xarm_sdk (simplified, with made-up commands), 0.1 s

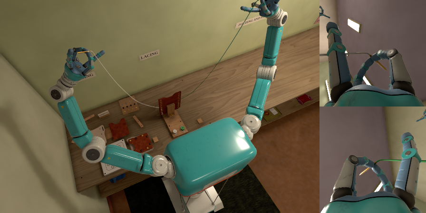R 355 -360 902, 0 74 67, -87 33 -36, 0, tips 0 -6 111, 79 0 120, 0 7 111, -79 0 120. L 364 369 903, 1 -75 67, 87 34 37, 0, tips 0 6 111, 87 0 116, 0 -6 111, -79 0 120. Base. Camera -244 330 1379, 51 -17 -84, -40 -92 -5
right.set_servo_cartesian([354.6, -360.2, 902.1, -28.4, 40.0, 50.0])
right.set_gripper_position(0)
right.move_thumb(0.0, -5.6, 111.2)
right.move_index(78.7, 0.0, 120.0)
right.move_middle(0.0, 6.7, 111.4)
right.move_ring(-79.0, 0.0, 120.1)
left.set_servo_cartesian([364.0, 369.1, 903.1, 29.1, 40.5, -48.9])
left.set_gripper_position(0)
left.move_thumb(0.0, 6.2, 111.3)
left.move_index(87.1, 0.0, 116.1)
left.move_middle(0.0, -6.5, 111.4)
left.move_ring(-79.3, 0.0, 119.8)
base.move(0.0, 0.0, 0.0)

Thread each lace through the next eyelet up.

right.set_servo_cartesian([353.1, -364.6, 923.4, -26.3, 38.1, 50.8])
right.move_thumb(0.0, -1.7, 108.2)
right.move_index(78.8, 0.0, 119.9)
right.move_middle(0.0, 0.9, 107.4)
right.move_ring(-78.7, 0.0, 120.3)
left.set_servo_cartesian([362.4, 372.5, 924.4, 26.9, 38.6, -50.2])
left.set_gripper_position(3)
left.move_thumb(0.0, 2.7, 108.8)
left.move_index(87.1, 0.0, 116.3)
left.move_middle(0.0, 0.1, 106.5)
left.move_ring(-80.0, 0.0, 119.9)
base.move(0.2, 0.0, 0.0)
